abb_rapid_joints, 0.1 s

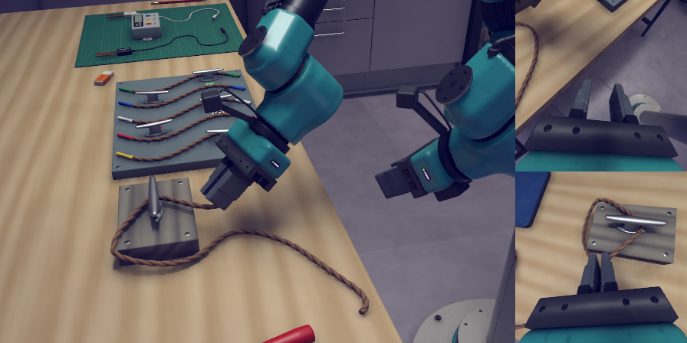R joints -18 59 70 97 -25 76, 819 26 918, 77 3 -64, 6 -100 2, 6. L joints -1 35 109 62 30 54, 578 113 920, 30 -71 -64, -93 -35 -4, 32. Camera 1045 661 1383, -35 -77 -54, -90 43 -3
T_ROB_R: MoveAbsJ [-18.3,59.1,69.9,97.3,-25.0,75.8], vmax, fine, tool0;
T_ROB_R: g_MoveTo 6.2;
T_ROB_L: MoveAbsJ [-1.1,35.5,109.2,61.7,30.1,53.8], vmax, fine, tool0;
T_ROB_L: g_MoveTo 32.0;

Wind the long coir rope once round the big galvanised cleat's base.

T_ROB_R: MoveAbsJ [-18.3,59.1,69.9,97.5,-24.9,75.7], vmax, fine, tool0;
T_ROB_R: g_MoveTo 0.0;
T_ROB_L: MoveAbsJ [1.4,36.3,102.7,54.5,34.7,61.8], vmax, fine, tool0;
